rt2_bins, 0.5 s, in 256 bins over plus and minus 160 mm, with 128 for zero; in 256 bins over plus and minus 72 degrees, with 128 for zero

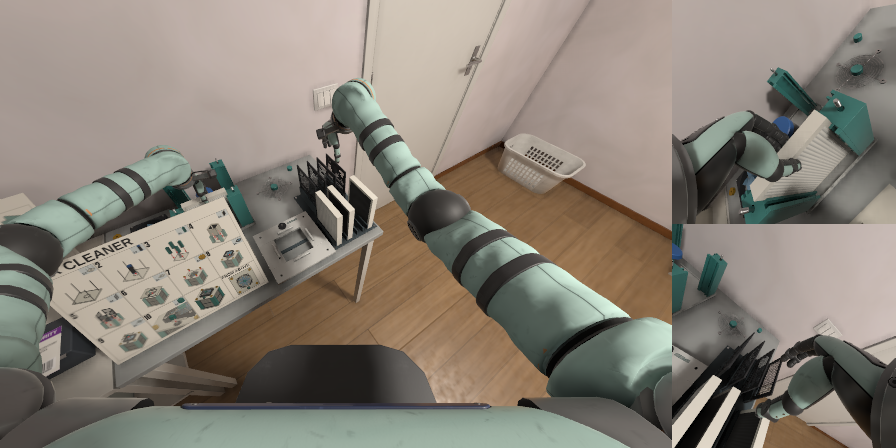R 647 14 304, 0 -1 -100, 92 40 0, 64, tips 13 1 104, 18 77 106, 4 78 105. L 584 411 174, -11 -6 -99, -88 -47 12, 14, tips 13 -25 104, 18 -53 106, 3 -52 105. Base. Head 0 52. Camera 79 2 705, 61 0 -79, 0 -100 0

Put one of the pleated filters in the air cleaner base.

0 128 128 128 128 128 128 52 128 128 128 128 128 128 128 128 128 128 128 116 128 129 128 253 128 128 128 128 128 128 128 128 128 128 128 128 128 128
